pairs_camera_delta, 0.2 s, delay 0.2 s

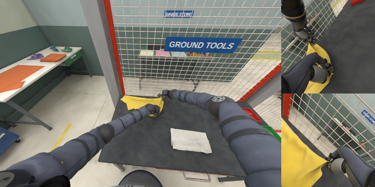R 213 47 884, -1 63 78, -10 -78 62, 0, tips 14 50 122, 23 54 127, 3 45 124, -12 47 122, -28 49 109. L 132 186 822, 1 70 71, -58 58 -57, 0, tips 14 -45 121, 23 -53 125, 4 -56 125, -13 -50 122, -27 -51 109. Base. Head 5 45. Camera 1578, 0 -71 -71

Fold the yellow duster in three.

R: position x=-1 y=+0 z=+0 rotation rx=+0.1 ry=+0.0 rz=+0.0 thumb thumb_x=+5 thumb_y=+28 thumb_z=-16 index index_x=-4 index_y=-23 index_z=-10 middle middle_x=+2 middle_y=-7 middle_z=-4 ring ring_x=+0 ring_y=+1 ring_z=+0 little little_x=+0 little_y=+1 little_z=+0 | L: position x=-2 y=+0 z=+0 rotation rx=-0.2 ry=-0.2 rz=+0.1 thumb thumb_x=+5 thumb_y=-25 thumb_z=-13 index index_x=-3 index_y=+19 index_z=-9 middle middle_x=+1 middle_y=+9 middle_z=-4 ring ring_x=+0 ring_y=+1 ring_z=+0 little little_x=+0 little_y=+1 little_z=+0 | base forward=+0 left=+0 turn_left=+0.0
